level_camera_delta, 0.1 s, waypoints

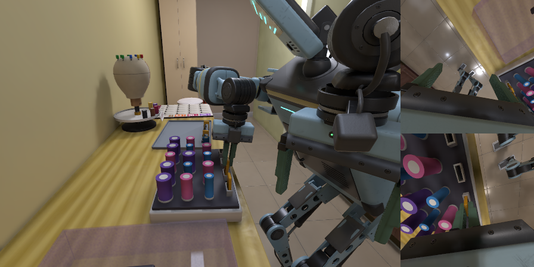R 76 308 532, -11 99 -5, 99 11 0, 7. L 164 194 217, 0 100 0, -69 0 73, 110. Base. Camera 414, -1 38 93, 100 2 0

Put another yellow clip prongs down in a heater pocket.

R498506498503500491493 L500500501500501500500 B500500500
